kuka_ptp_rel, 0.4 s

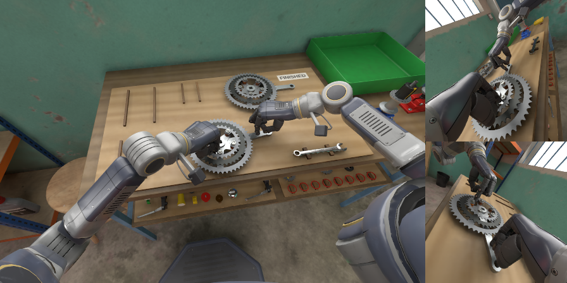R joints 74 67 -92 89 120 -60 -66, 457 -206 31, 5 34 -94, 37 87 33, 0, tips 21 44 81, 19 38 120, 6 44 74, -10 40 66, -23 39 60. L joints 36 32 -79 117 31 -62 11, 399 -64 51, 14 -31 -94, -62 72 -33, 0, tips 21 -45 80, 18 -45 124, 6 -44 74, -10 -40 67, -22 -39 60. Torso joints 507. Base. Camera 100 -11 537, 55 -8 -83, -15 -99 0

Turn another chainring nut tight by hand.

R: PTP_REL {A1 0.04, A2 0.02, A3 -0.05, A4 0.17, A5 -0.07, A6 0.10, A7 0.10}
L: PTP_REL {A1 -2.43, A2 -1.38, A3 -1.45, A4 1.58, A5 -4.77, A6 -1.06, A7 3.76}
L: SET_index({index_x 0.0, index_y -1.8, index_z 0.9})
